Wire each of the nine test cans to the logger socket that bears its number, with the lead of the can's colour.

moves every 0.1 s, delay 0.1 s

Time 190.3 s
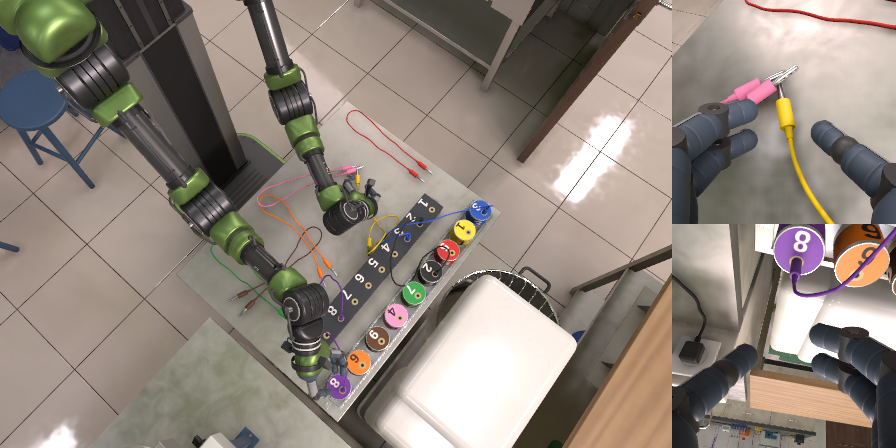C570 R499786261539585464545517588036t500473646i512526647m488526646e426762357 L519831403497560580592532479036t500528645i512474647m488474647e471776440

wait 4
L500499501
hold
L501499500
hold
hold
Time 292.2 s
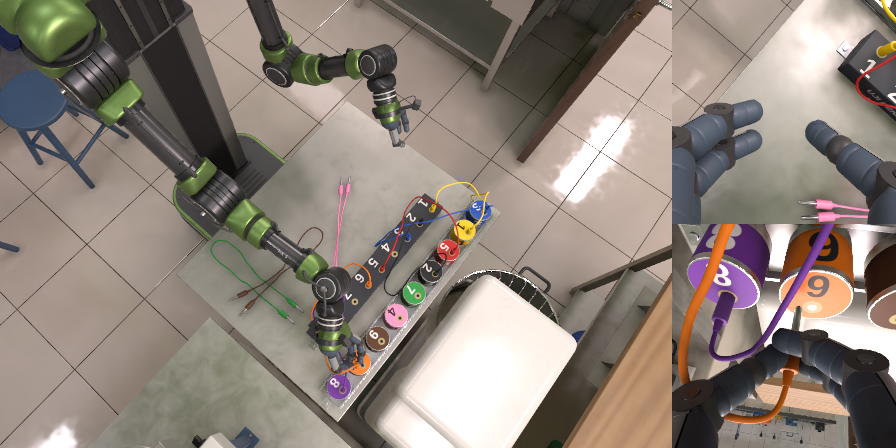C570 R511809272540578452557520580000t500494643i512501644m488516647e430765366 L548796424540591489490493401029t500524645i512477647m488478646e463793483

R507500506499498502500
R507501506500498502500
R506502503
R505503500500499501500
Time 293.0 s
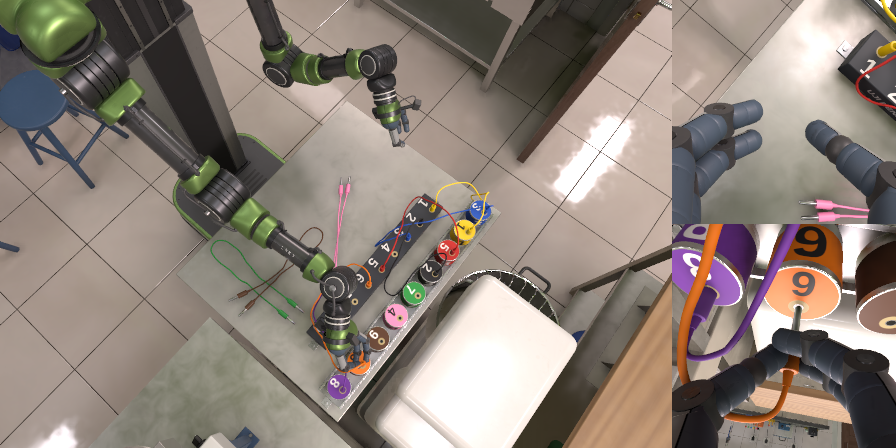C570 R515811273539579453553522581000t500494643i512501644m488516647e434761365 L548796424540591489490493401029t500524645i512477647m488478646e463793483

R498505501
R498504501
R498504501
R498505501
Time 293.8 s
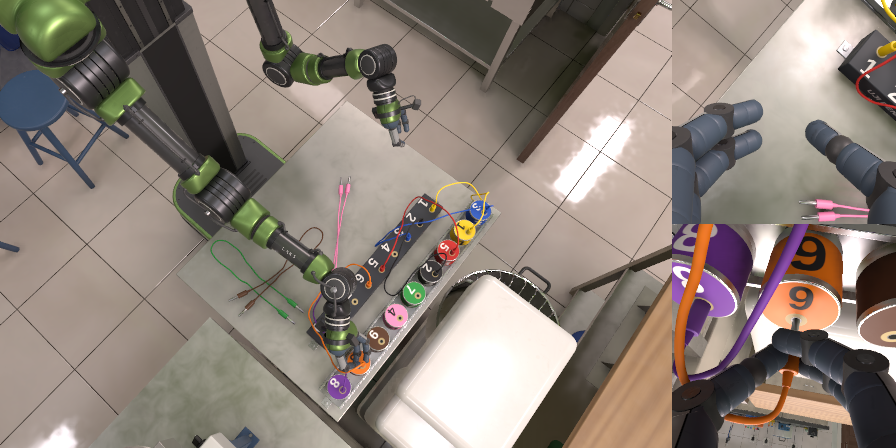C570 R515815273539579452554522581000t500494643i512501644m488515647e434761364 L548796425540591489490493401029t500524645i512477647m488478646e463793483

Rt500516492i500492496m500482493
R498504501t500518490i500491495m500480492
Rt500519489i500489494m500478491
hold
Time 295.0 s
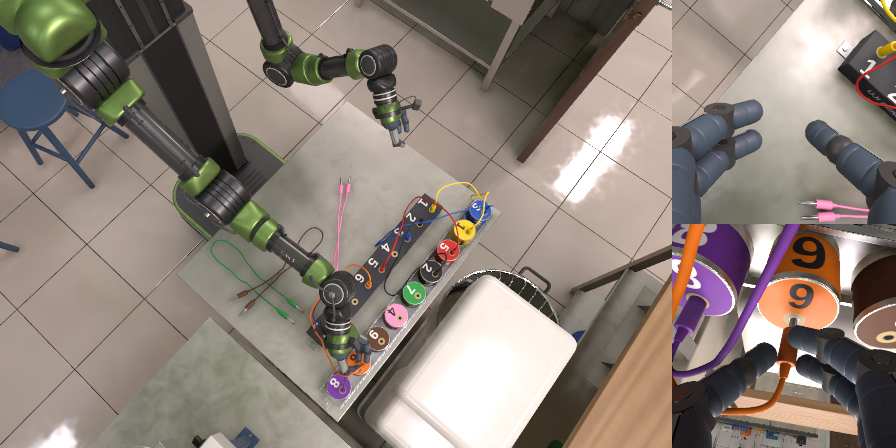C570 R516814272539583460547520586012t500485646i512513647m488515646e434759363 L548796424540591489490493401029t500524645i512477647m488478646e463793483

hold
Rm500500501
R498499501500500500500t500499500
Rt500501500
hold
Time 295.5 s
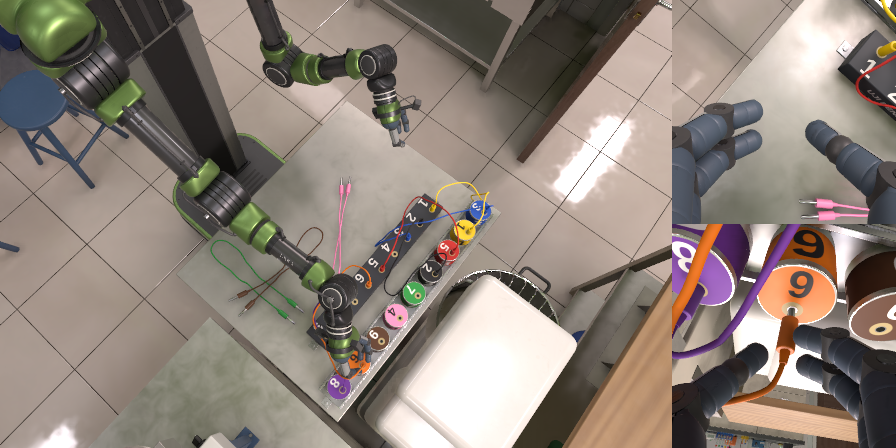C570 R517812272539585464543517589018t500480646i512515647m488515647e435758361 L548796424540591489490493401029t500524645i512477647m488478646e463793483

Rt500506500i500494500m500494500
R498499501t500506500
Rt500507499m500494499
Rt500507499i500494499m500494499
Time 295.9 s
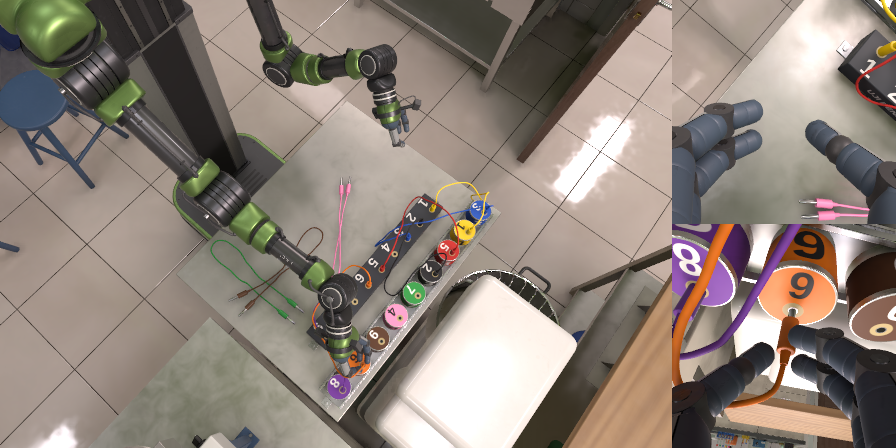C570 R516812272539585464543518589008t500486646i512511647m488511647e434758361 L548796424540591489490493401029t500524645i512477647m488478646e463793483

Rt500506500i500494500m500494500
Rt500505500i500494500m500495500
R498501501t500499500i500495500m500501500
R498504501t500502499i500498499m500497499
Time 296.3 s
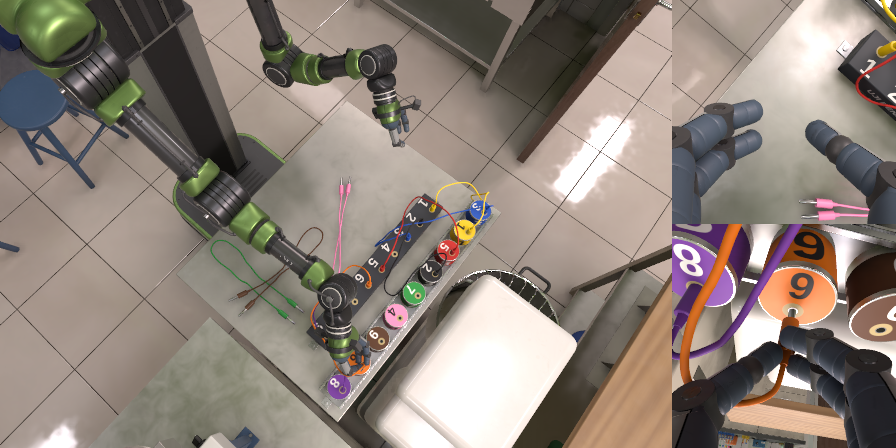C570 R516812272539585464543518589000t500491646i512505647m488508648e434758361 L548796424540591489490493401029t500524645i512477647m488478646e463793483

R498509500t500518491i500487493m500485493
R499513500t500524488i500484491m500480491
R498517501501500501500t500518491i500489494m500484493
R497520502t500515492i500492496m500484493
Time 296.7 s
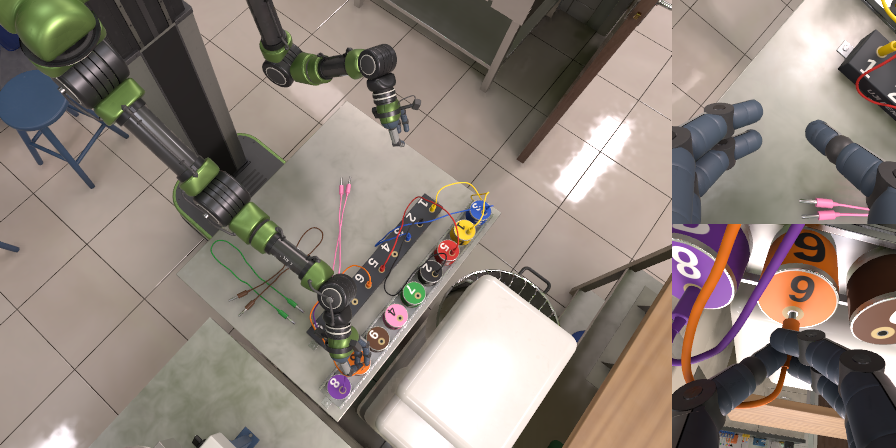C570 R517813272540584464543518588000t500494644i512499644m488508647e435758361 L548795425540591489490493401029t500524645i512477647m488478646e463793483

R497520502
R498516501t500515492
R497512501t500513494i500494497m500486494
R497505501t500509497i500497499m500489496
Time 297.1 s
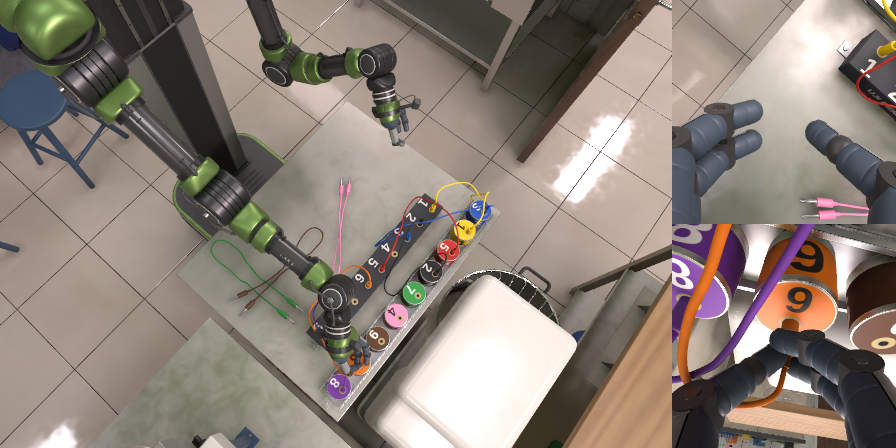C570 R517816272540584464543518588000t500493644i512499644m488508647e435756360 L548795425540591489490493401029t500524645i512477647m488478646e464793483

R498499500t500505499i500500501m500493498
R498494500
R498492501t500507498i500499499m500491497
Rt500507497i500497498
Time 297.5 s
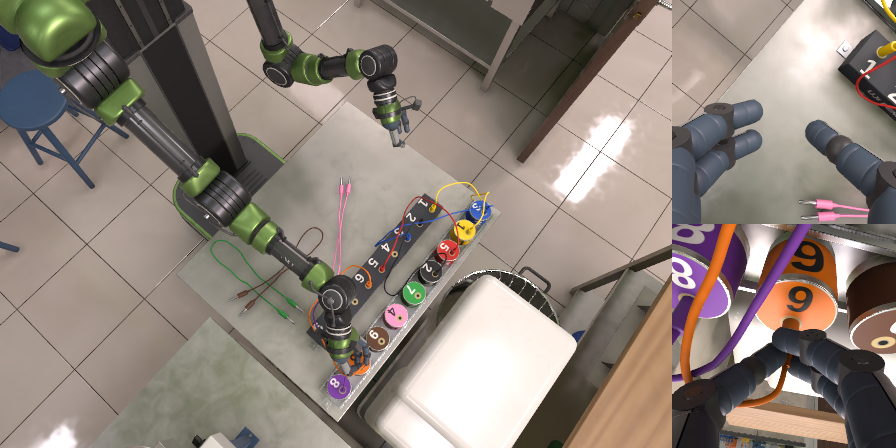C570 R516815272539585465543517589000t500493645i512501646m488509648e435757361 L548796424540591489490493401029t500524645i512477647m488478646e464793483

Rt500508497i500496498m500489496
Rt500509496m500488495
Ri500495498
Rt500510495i500494497m500487494
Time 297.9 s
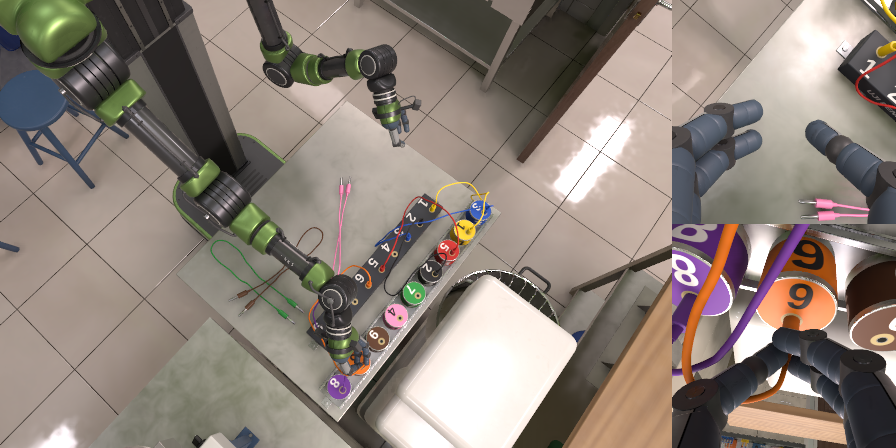C570 R516815272539585465543517589000t500494645i512501645m488508648e435758361 L548796424540591489490493401029t500524645i512477647m488478646e463793483

Rt500511495i500493497m500486494
Rt500512494
R499496501i500492496m500485493
R499495501t500513493m500484493
Rt500514492i500491495m500484492
Rm500483492
Rt500515492i500490495
Rt500515492m500482491
Rt500516492i500489495m500481491
Rt500516491i500489494 Lt500503500i500497500m500496500
R498497501t500508495i500496497m500488494 L498500500502502498500
R498498501t500492499i500512500m500504497 L496501499504505495500m500497500
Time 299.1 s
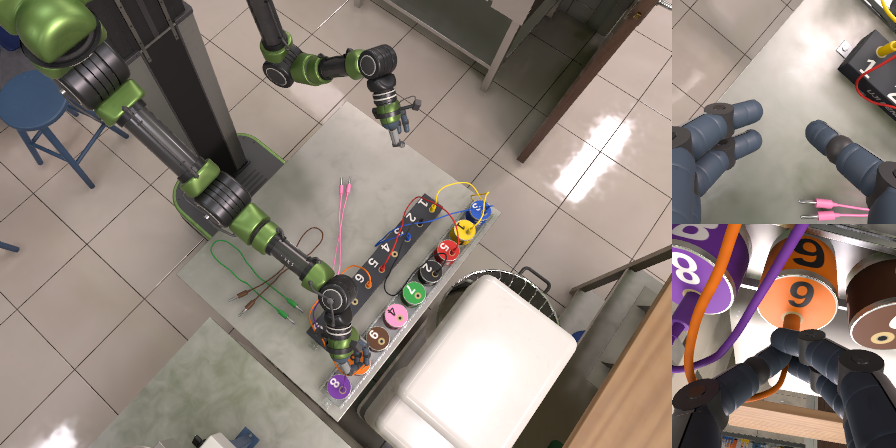C570 R516814272539585465543517589000t500496644i512500645m488508648e435757361 L548796424540591489490493401030t500524645i512477647m488477646e463793483

Rt500479501i500524501m500516498 L492502496509511490500
Rt500477502i500524502m500518499 L489503493513517485500t500501500
R497496502t500478502i500518502m500516500 L486505489518525479500
R495490503t500484501 L483507487522532475500
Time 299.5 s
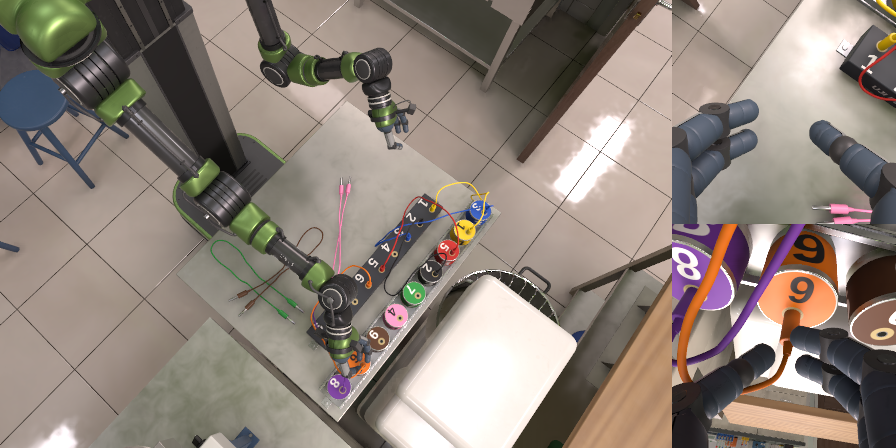C570 R516813272539585464543517589020t500481645i512517646m488519646e435757361 L546796423548587492479503402035t500527645i512474647m488474646e461793483

R493477506500501499500t500489500m500503500 L481508486525537473500
R489464509501502497500 L480508486526540473500
R485455512503507488500t500497500 L481508486526542474500
R480455514506513478500t500499500 L482508487526544476500
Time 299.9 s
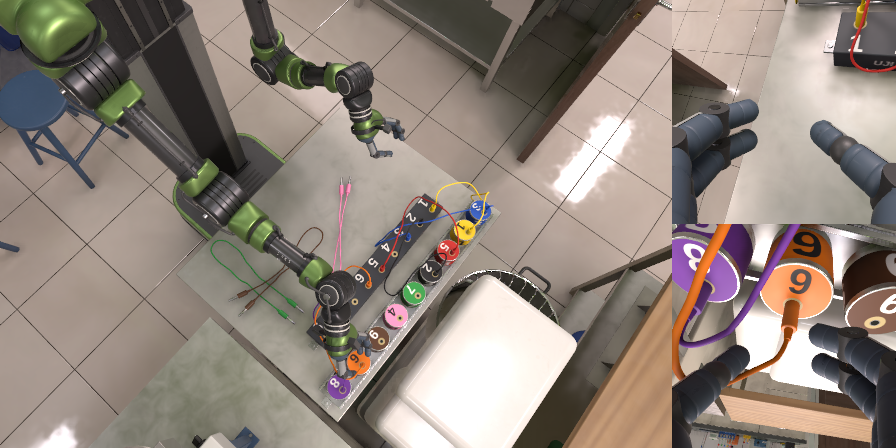C570 R515807273540585464544517588042t500467645i512525647m488527646e432761363 L541799418569571490449539423036t500527645i512474647m488474646e454794486

R478467516510519468500t500502500m500499500 L483509487526545478500
R476480517512523462500t500504500 L483509487526546479500
R476491518514525459500t500506500 L483509487525546481500
R476496518514526458500 L484509488525547483500
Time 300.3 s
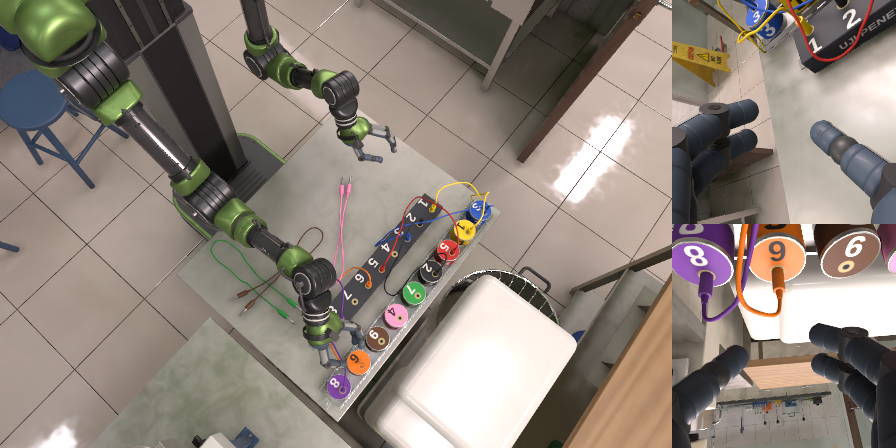C570 R509795278558572462561492578042t500467645i512526647m488526647e423772368 L536801413577556470437572471036t500527645i512474647m488474646e449795491

R476498519515527459500t500504500 L485508488525548485500
R476499520516528459500 L486508488525548486500
R476499520518529459500 L487507488525548488500
R475499520519530460500 L487507488524548489500
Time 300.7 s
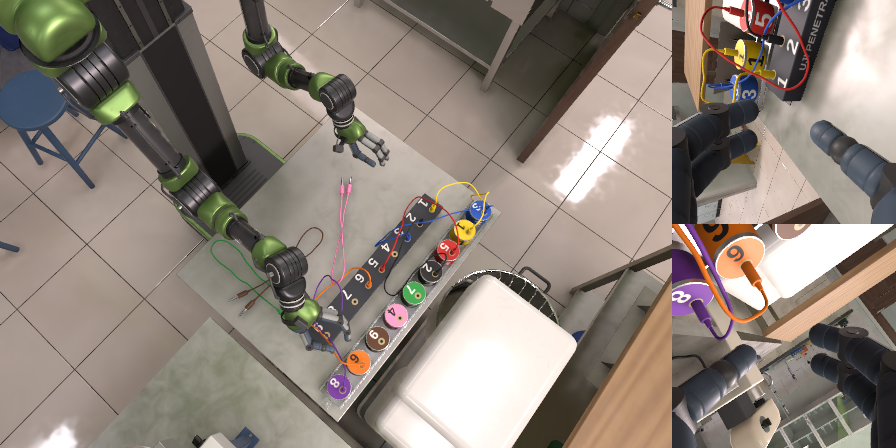C570 R501793284574546451568448552036t500472645i512526647m488526646e410783377 L530804409564554446452584527036t500527645i512474647m488474646e448795491

R475499521520531460500 L487507488524547491500
R476499521521531461500 L487508488524547492500
R476499521522532462500 L488508487525547493500
R476499521523532463500 L488508487525547493500
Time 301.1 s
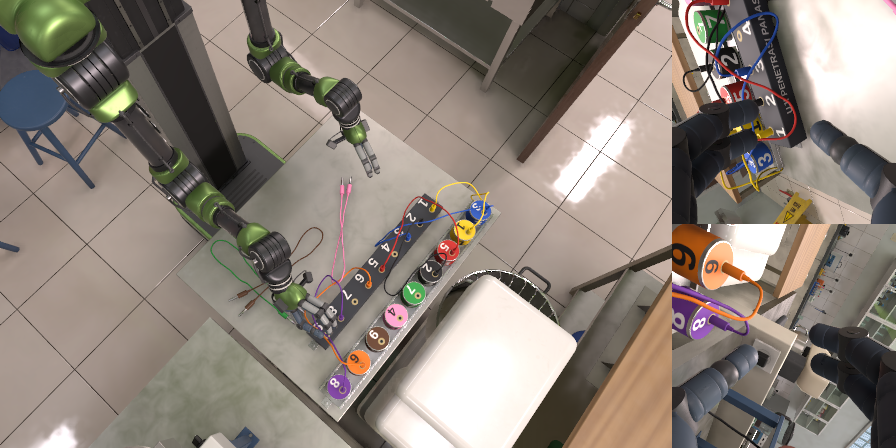C570 R494793290571527434550416519036t500473645i512526647m488526646e400789386 L526807405541563435484576563036t500527645i512474647m488474646e453794486

R476499521525532463500 L488507487524547494500
R476499521526532464500 L488507487524547495500
R475499521528532465500 L488507487525546496500
R475500521529532467500 L488508487526544497500
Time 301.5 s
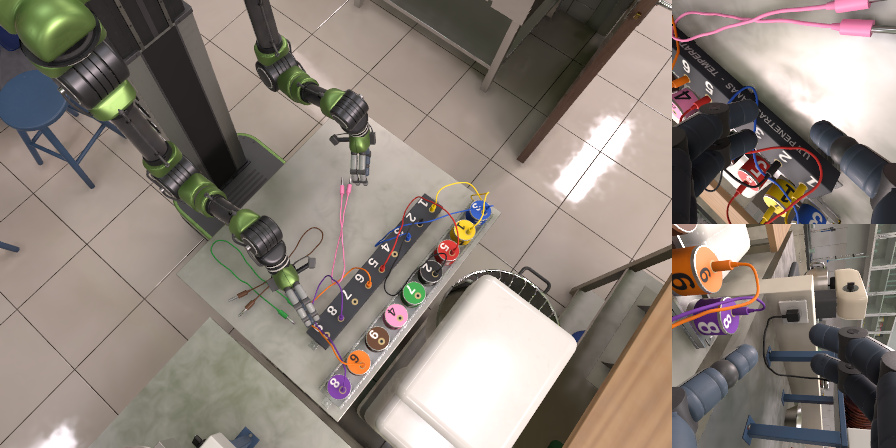C570 R485792298549520415502402478036t500473645i512526647m488526646e394792393 L521811400508582443536551578036t500527645i512474647m488474646e460793478

R475499520531531469500 L489508487527543499500
R476500520531529471500 L489507487526540501500
R483499514523521479500 L492504491519529501500
R490500508
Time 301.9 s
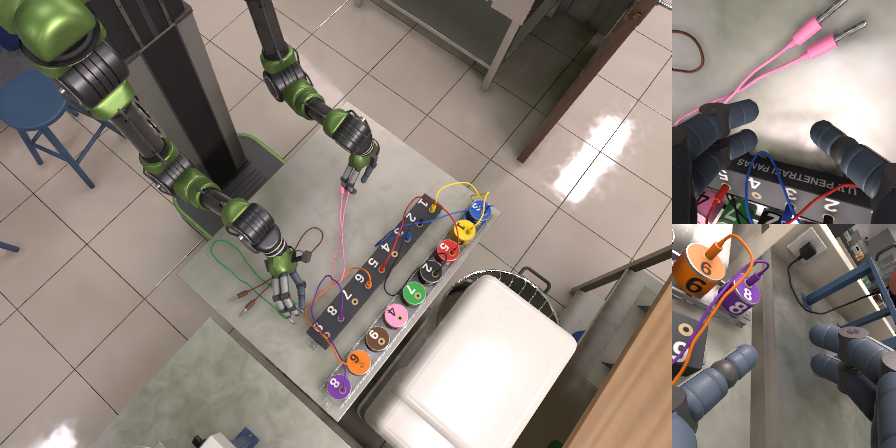C570 R476793304527537411455423455036t500473645i512526647m488526646e391793396 L517814396487595472574528562036t500527645i512474647m488474646e466790466

L498500500504505500500
L499500501
hold
hold
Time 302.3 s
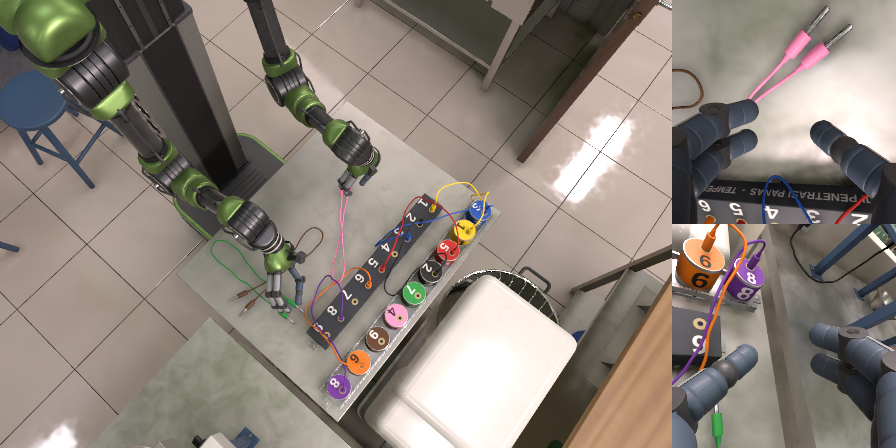C570 R473793306522544413444433452036t500473645i512526647m488526646e390793396 L516815395484597483581523553036t500527645i512474647m488474646e467788462

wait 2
R500501501
hold
R499501501 L499500500
R499500500
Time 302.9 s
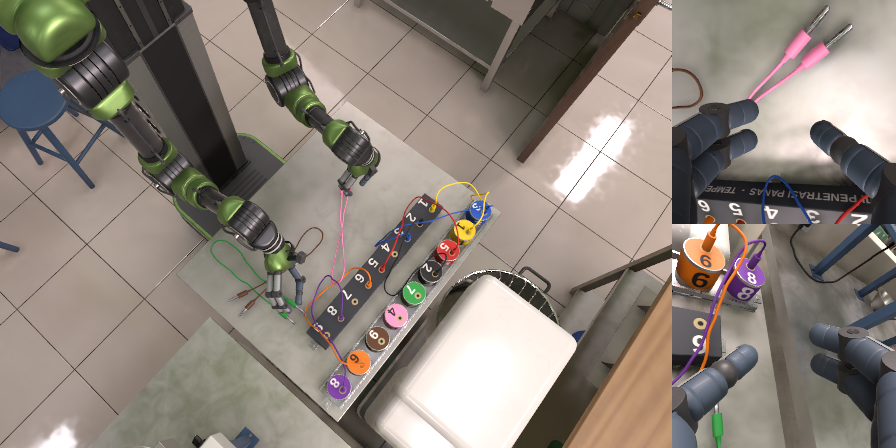C570 R474794306522544413444433452036t500473645i512526647m488526646e390793396 L516815395484597483581523554036t500527645i512474647m488474646e467788462

hold
hold
L500499501
R498499503503503498500 L499500500502503500500
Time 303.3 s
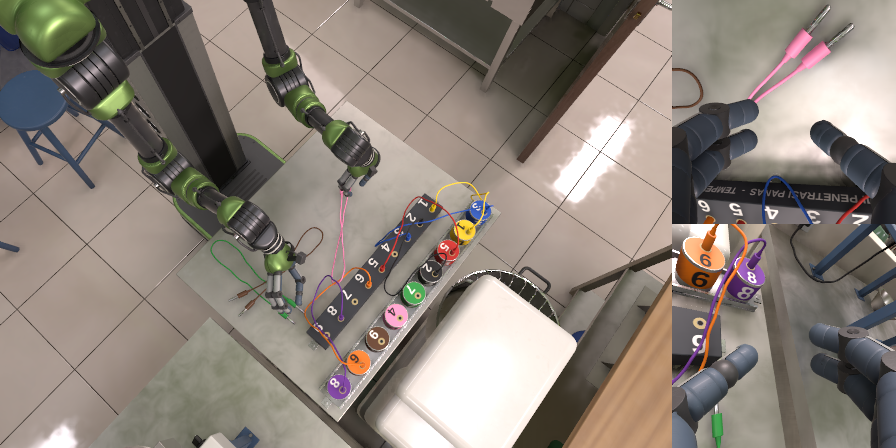C570 R474794306522544413444433452036t500473645i512526647m488526646e390793396 L516815394484597483581523554036t500527645i512474647m488474646e467788462

R491499508512511490500 L496503496510513502500
R483499513523519482500 L492506491520525504500
R477500516531524478500 L490508487527532506500
R475501517535525477500 L488508486530535506500
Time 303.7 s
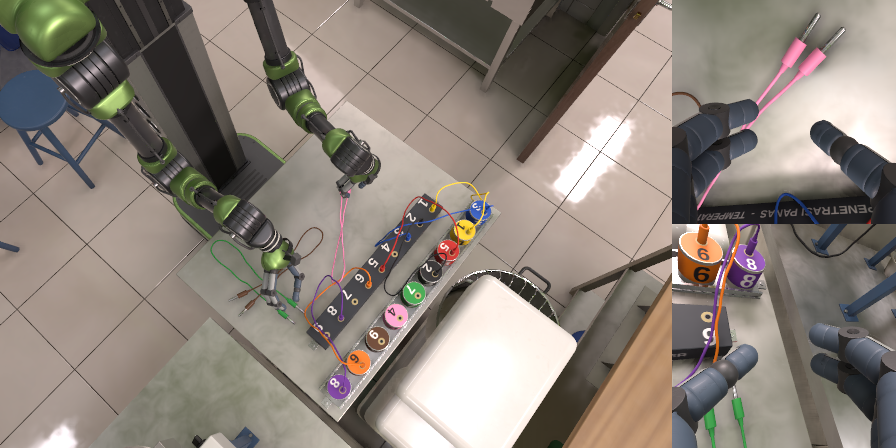C570 R470794309517555418429449451036t500473645i512526647m488526646e390793396 L514816393480598500589518541036t500527645i512474647m488474646e468787458

R475501518536525479500 L488509486530535507500
R475501517536523481500 L487509487530535507500
R478501516533520484500 L487510487530535507500
R481501513528516487500 L487511488530535507500
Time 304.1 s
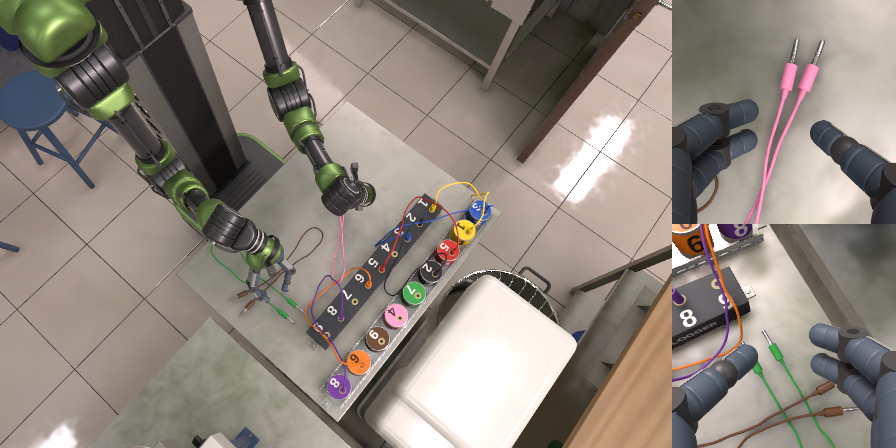C570 R462795315514581443408488462036t500473645i512526647m488526646e388793395 L510820389481588543598517508036t500527645i512474647m488474646e469779444

R487501510520512491500 L487512490530534507500
R491500507513508494500 L488515496528531507500
L491522509523525506500
L495527520516517504500
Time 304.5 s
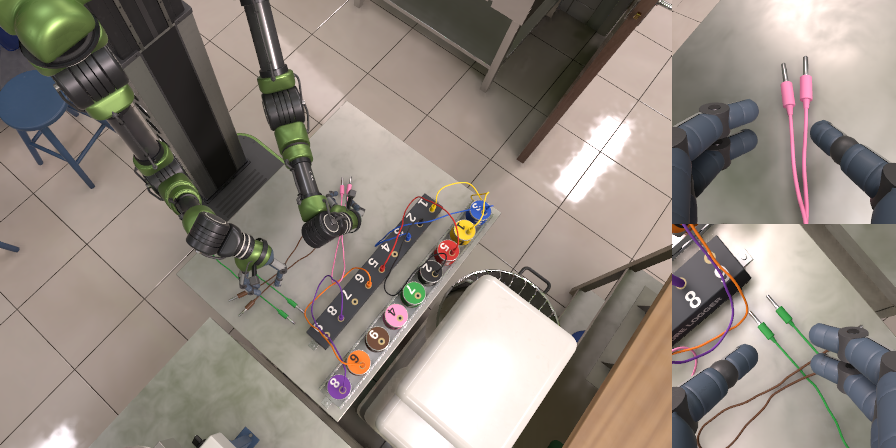C570 R457796319517590461404506474036t500473645i512526647m488526646e387793394 L506824386498566575594528478036t500527645i512474647m488474646e467772432

L498525524509509502500
R500499502500500500500 L499518520503504501500
R500499501 L500509512
hold
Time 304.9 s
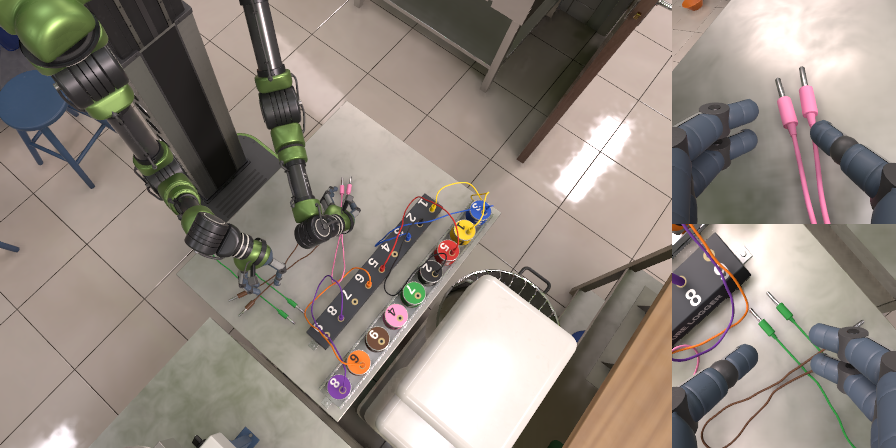C570 R457796319517591462403507475036t500473645i512526647m488526646e387793394 L506831393506557582590533471036t500527645i512474647m488474646e464773434

L500500502500500500500
hold
hold
hold
hold
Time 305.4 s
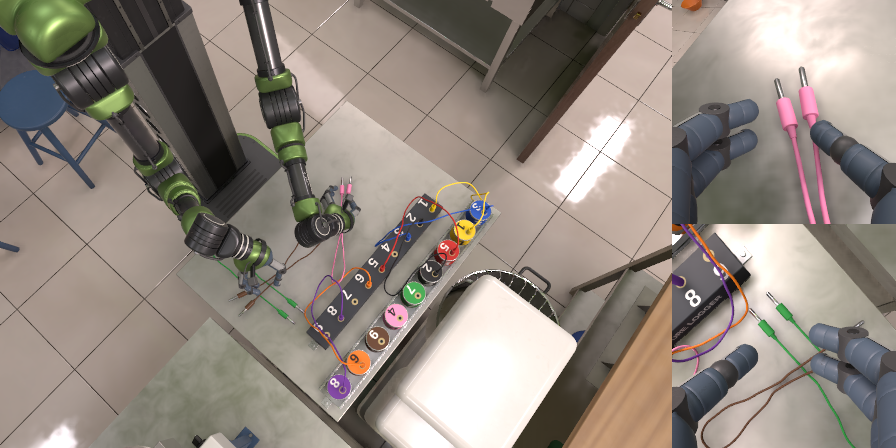C570 R457796319517591462403507475036t500473645i512526647m488526646e387793394 L506832394506557582590533470036t500527645i512474647m488474646e464774435

hold
R500499502 L500500502
hold
hold
R500499502 L500499502
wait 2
L499499502i500501500
L499500505499499500500t500491500i500509500m500509500
L499502509499498500500t500498500i500502500m500502500
L499503511499497500500t500489497i500508498m500508498
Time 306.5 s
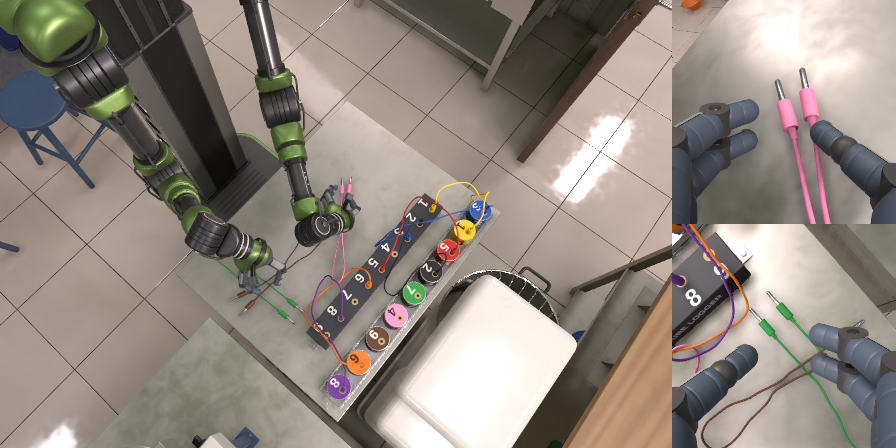C570 R457796319517591462403507475036t500473645i512526647m488526646e387793394 L506832394506557582590533470033t500526645i512476647m488475646e464775435

L499503512499497500500t500496500i500506500m500505500
L499503513499497500500i500505500m500504500
L499503512499497500500t500499502i500503501m500503501
L499504509t500498500i500502500m500502500
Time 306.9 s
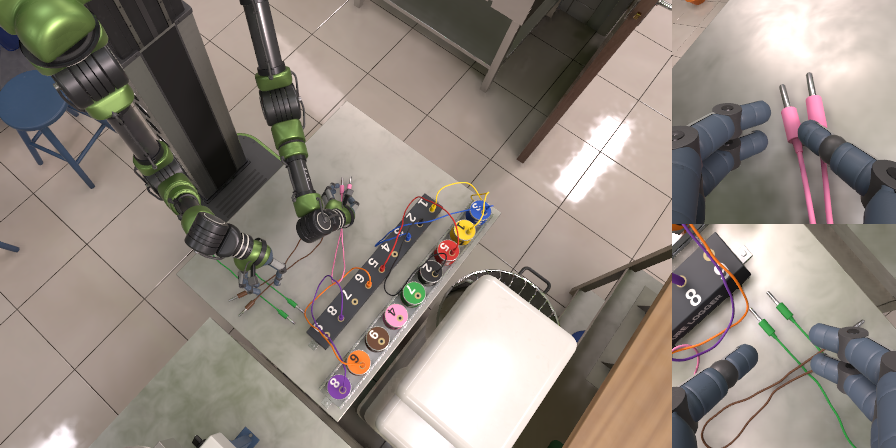C570 R457796319517591462403507475036t500473645i512526647m488526646e387793394 L506833398503558581591533473019t500518645i512483646m488482646e464777439

L499506505t500487495i500510496m500510497
L499507502t500496499i500503499m500502499
L500507501t500490496i500509497m500508497
L500507501t500506503i500496502m500497502
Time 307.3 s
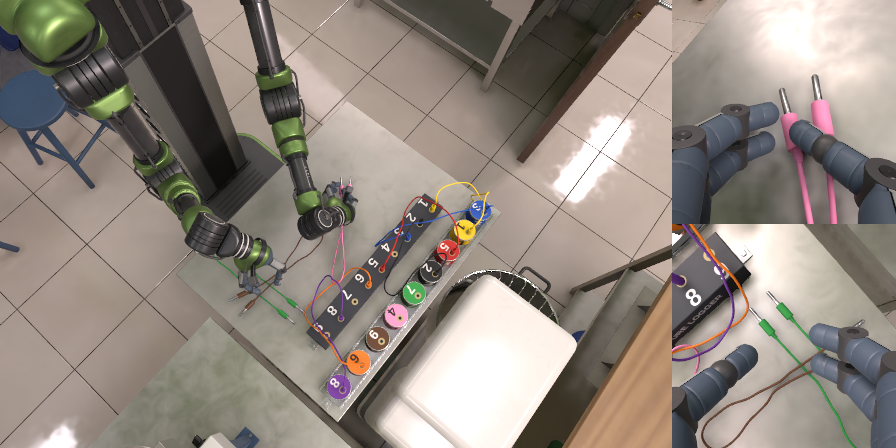C570 R457796319517591462403507475036t500473645i512526647m488526646e387793394 L505835400502559581591533475005t500511643i512489645m488488645e464778440

L500508501t500507503
L502507501t500510504
L505506502t500508503i500497501
hold
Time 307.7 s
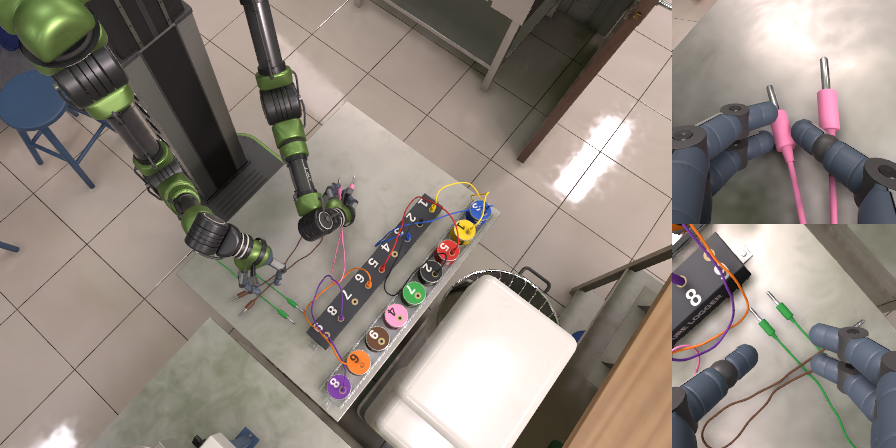C570 R457796319517591462403507475036t500473645i512526647m488526646e387793394 L506837400502558581591533475010t500513644i512486646m488486646e464778439

Lt500509503
Lt500510504
Lt500511504
Lt500512504
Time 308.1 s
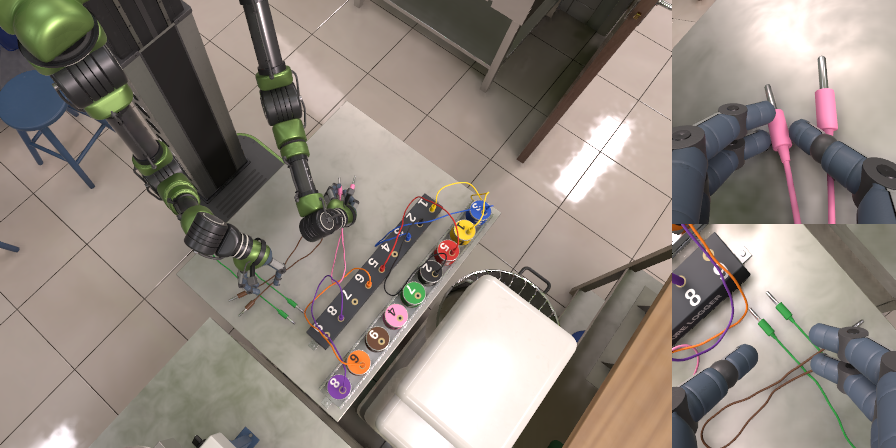C570 R457796319517591462403508475036t500473645i512526647m488526646e387793394 L506837400502558581591533475010t500512644i512486646m488484647e465777439

Lt500513504m500502499
Lt500501503i500505500m500507499
Lt500499501
Lt500498501m500506500
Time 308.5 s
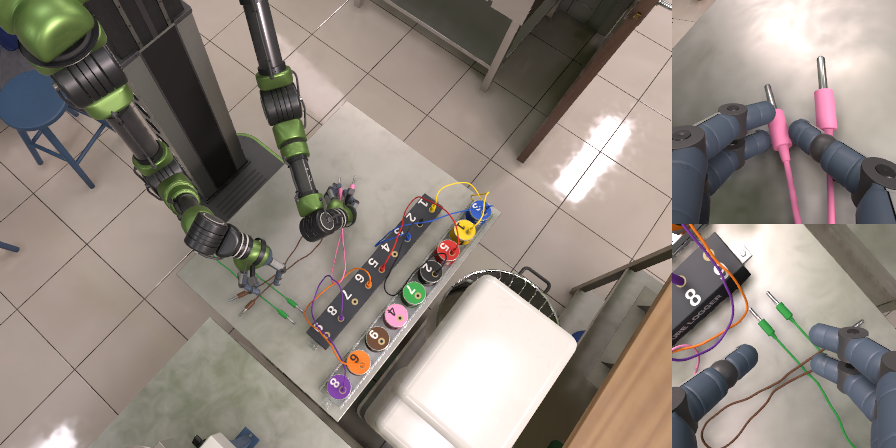C570 R457796319517591462403507475036t500473645i512526647m488526646e387793394 L506837399502558581591533475010t500512644i512486646m488484647e465777439

Lt500502500i500505500m500502499
Li500505500m500502499
Lt500502500i500505500
Li500505500
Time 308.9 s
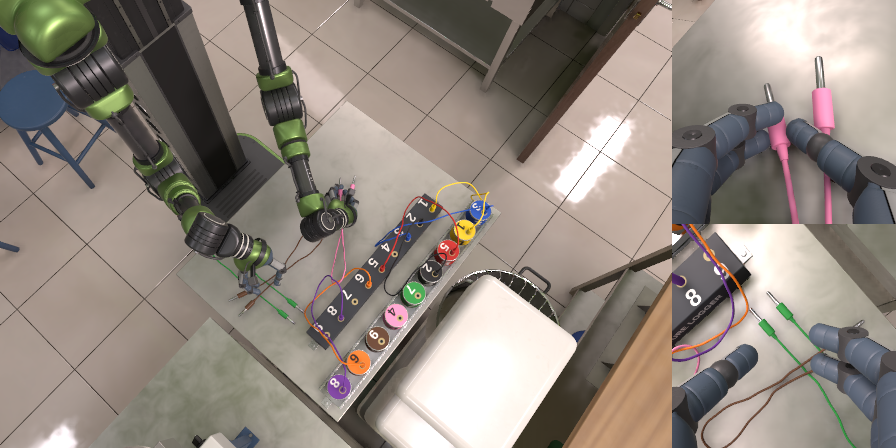C570 R457796319517591462403507475036t500473645i512526647m488526646e387793394 L507837399501558581591533475005t500510645i512492647m488484647e465777438

Li500505500
Li500505500m500502500
Lt500495499i500505498m500507498
Lt500486494i500511494m500514495
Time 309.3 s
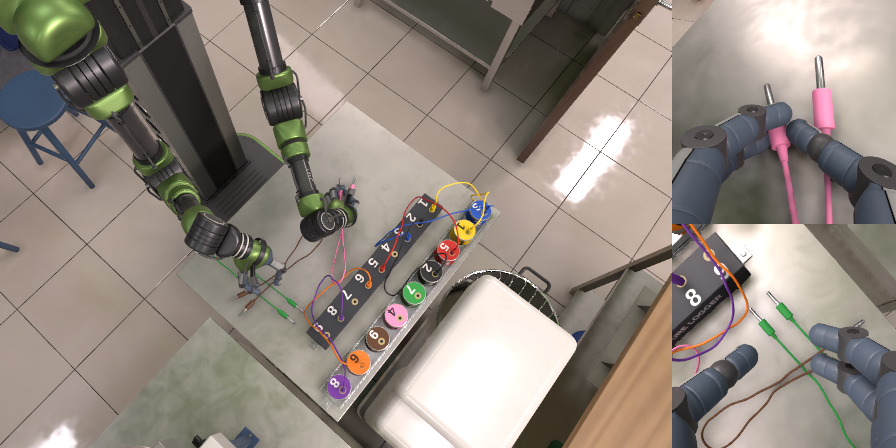C570 R457796319517591462403507475036t500473645i512526647m488526646e387793394 L507837399501558581591533475003t500510644i512497647m488483647e465777439

Lt500478488i500516490m500522491
Lt500479488i500516491
Lm500522491
Li500514492
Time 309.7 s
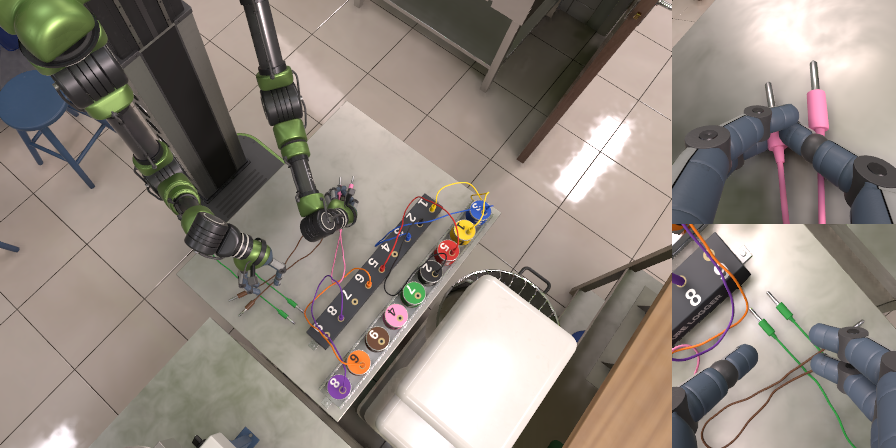C570 R457796319517591462403507475036t500473645i512526647m488526646e387793394 L507837399501558581591533475000t500505642i512501645m488484647e465777439

Lt500483490
hold
hold
L501499502499499499500
L501495502497498498500
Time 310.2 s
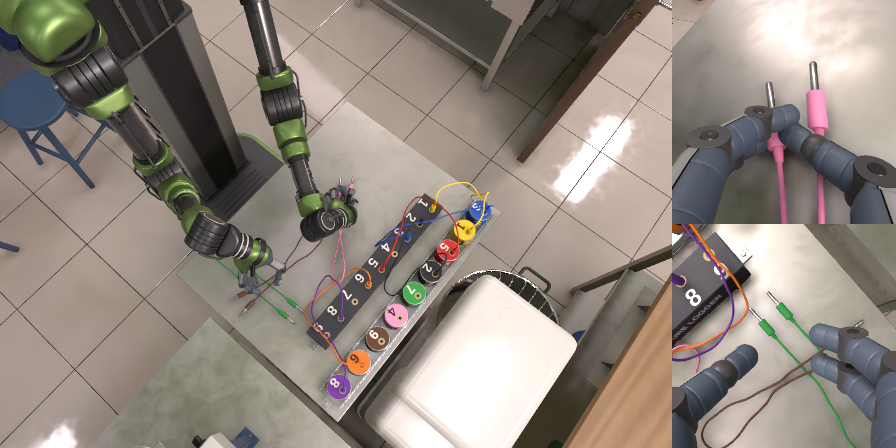C570 R457796319517591462403507475036t500473645i512526647m488526646e387793394 L507837399501558581591533475000t500505642i512502645m488484647e465777439

L502485500494496495500
L504475497490494493500t500485492i500512493m500520492
L507467492485490489500t500490495i500507496m500515494
L510463485480486486500t500495498i500504498m500511496
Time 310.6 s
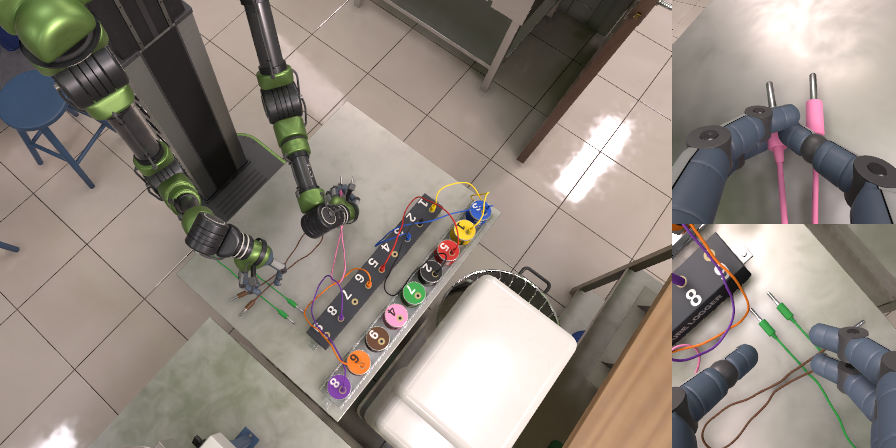C570 R458796319517591462403507475036t500473645i512526647m488526646e387793394 L507834399501563578593528477000t500505642i512502645m488484647e464779441

L515460478476482483500
L518458472474480481500
L521458469472479480500t500493497
L521458468471479479500t500492496i500506497m500512496
